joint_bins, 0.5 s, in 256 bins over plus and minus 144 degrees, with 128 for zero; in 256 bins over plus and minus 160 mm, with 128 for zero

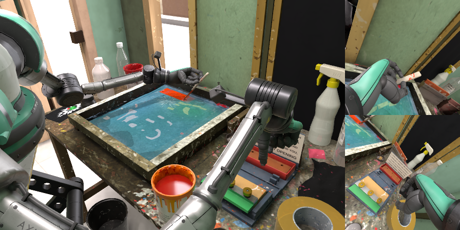R joints 59 38 -38 91 62 -75 -6, 599 -164 196, -1 1 -100, 78 62 0, 18, tips 15 23 124, 15 70 126, 6 43 74, -10 40 66, -22 39 59. L joints 26 36 -1 67 108 -31 -1, 664 382 142, 55 -79 -28, -83 -55 -9, 4, tips 17 -33 107, 18 -60 108, 7 -45 62, -10 -43 56, -22 -42 51. Torso joints 224. Base. Camera 277 -567 597, 22 83 -51, 95 -30 -7

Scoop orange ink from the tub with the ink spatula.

128 128 128 128 128 128 128 49 128 128 128 128 128 128 128 128 128 128 128 128 128 128 128 126 129 132 127 130 124 125 0 128 128 128 128 128 128 128 128 128 128 128 128 128 128 128 128 128 128 128
